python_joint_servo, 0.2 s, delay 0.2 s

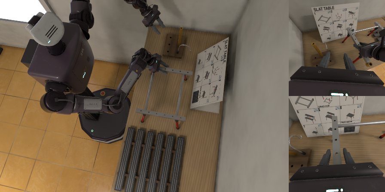R joints 51 -12 -85 66 -20 -77 -76, 523 205 177, 71 0 -70, 1 -100 1, 41. L joints 22 119 -53 124 -7 9 -87, 453 400 318, 65 -28 -71, -39 -92 1, 45. Torso joints 881. Base. Camera 605 -428 1541, -13 30 -95, 98 21 -6
right.servo_j([0.890, -0.213, -1.480, 1.145, -0.347, -1.352, -1.331])
right.gripper.move(0.041)
left.servo_j([0.377, 2.080, -0.923, 2.169, -0.114, 0.151, -1.527])
left.gripper.move(0.045)
torso.move(0.881)
base.move(0.000, 0.000, 0.000)

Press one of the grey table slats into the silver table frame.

right.servo_j([0.886, -0.210, -1.472, 1.153, -0.350, -1.353, -1.331])
right.gripper.move(0.048)
left.servo_j([0.378, 2.080, -0.924, 2.169, -0.114, 0.151, -1.526])
